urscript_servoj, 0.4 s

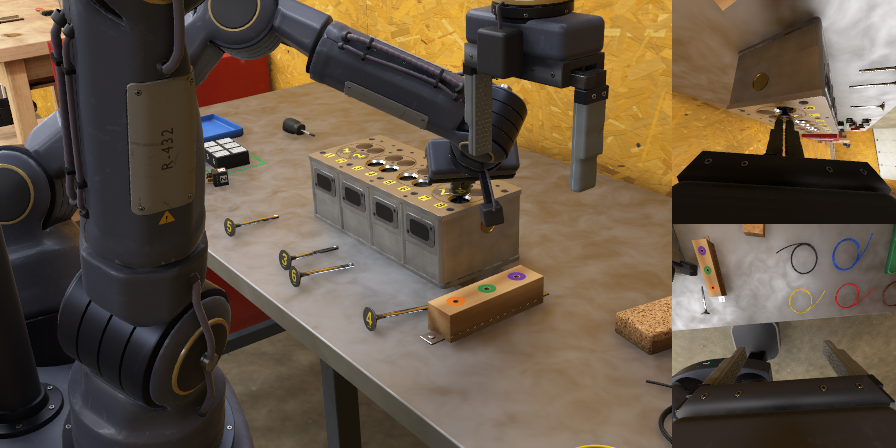R joints -25 0 -26 89 -20 91 -1, 376 -322 1170, 0 0 -100, 0 -100 0, 110. L joints -32 67 7 62 -73 90 -61, 598 29 990, 39 69 -61, -86 50 2, 3. Torso joints 521. Camera -115 -812 1416, 47 78 -40, 84 -54 -7
servoj([-0.4399, 0.0072, -0.4468, 1.5461, -0.3470, 1.5862, -0.0135]) # right
rq_move(0) # right
servoj([-0.5632, 1.1654, 0.1259, 1.0812, -1.2821, 1.5682, -1.0560]) # left
rq_move(248) # left
set_torso([0.521])

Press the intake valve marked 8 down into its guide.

servoj([-0.4396, 0.0092, -0.4471, 1.5442, -0.3462, 1.5866, -0.0140]) # right
servoj([-0.5559, 1.1899, 0.1213, 1.0906, -1.2864, 1.5487, -1.0292]) # left
rq_move(240) # left
